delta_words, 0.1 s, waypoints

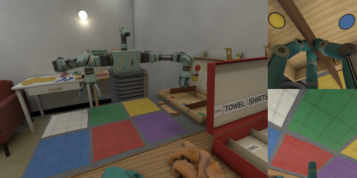R -294 317 784, 0 100 0, 94 0 35, 142, tips 0 -82 147, 71 41 147, -71 41 147. L 420 364 1000, -4 100 -2, 36 -1 -93, 0, tips 0 9 146, 5 -4 145, -5 -4 145. Base. Camera 484, -1 34 94, 100 3 0

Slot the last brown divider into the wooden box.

R left 1 L left 1 down 6 near 1 tipnear 1 open 29t500475483i473518475m528518474 B500501500
